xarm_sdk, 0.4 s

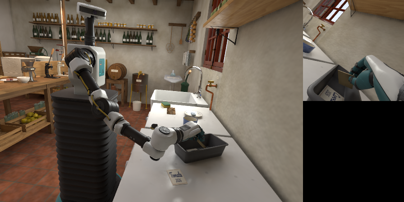R 659 -331 103, 58 46 -67, 53 42 74, 0, tips 16 41 124, 22 54 125, 4 52 126, -13 47 122, -27 49 109. Camera 500 -1044 452, -8 96 -26, 99 10 7
arm.set_servo_cartesian([659.5, -330.7, 102.7, 132.4, -0.2, 128.3])
arm.set_gripper_position(0)
arm.move_thumb(15.7, 41.0, 123.7)
arm.move_index(21.8, 53.5, 125.1)
arm.move_middle(4.4, 51.9, 126.0)
arm.move_ring(-12.6, 47.3, 121.7)
arm.move_little(-27.2, 49.3, 109.1)

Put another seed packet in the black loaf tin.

arm.set_servo_cartesian([664.9, -319.8, 79.1, 134.8, -0.1, 128.7])
arm.move_thumb(16.4, 54.8, 118.7)
arm.move_index(19.8, 44.7, 121.1)
arm.move_middle(4.7, 45.0, 122.4)
arm.move_little(-28.0, 50.1, 109.1)
